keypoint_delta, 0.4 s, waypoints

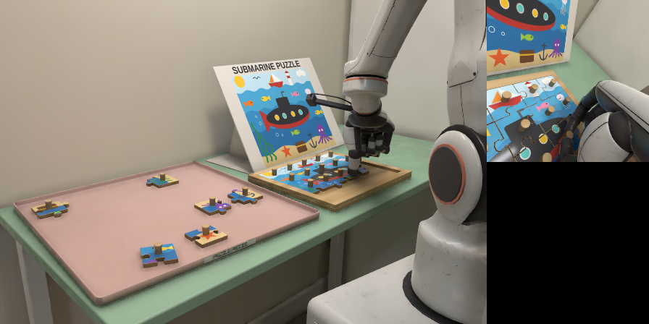R 278 358 1060, 1 100 7, 37 -7 93, 0, tips 25 51 154, 26 80 156, 9 64 89, -14 60 80, -31 60 73. Base. Camera 374, 0 30 95, 100 1 0

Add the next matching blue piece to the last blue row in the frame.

R500497500498500497501499505t500497500i500502500m500500500r500500500l501500500 B500500500
